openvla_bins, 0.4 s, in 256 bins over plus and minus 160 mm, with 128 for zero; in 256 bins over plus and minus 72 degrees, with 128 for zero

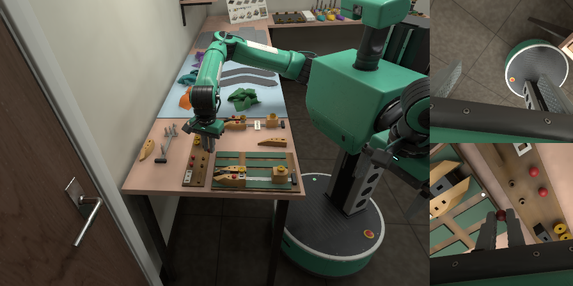R -21 19 910, 7 77 63, -89 -24 39, 14. L 354 101 526, 7 77 63, -37 -56 74, 110. Base. Camera 1492, -7 -78 -63

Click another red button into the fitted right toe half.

163 147 101 126 108 112 0 128 128 128 128 128 128 255 128 128 128
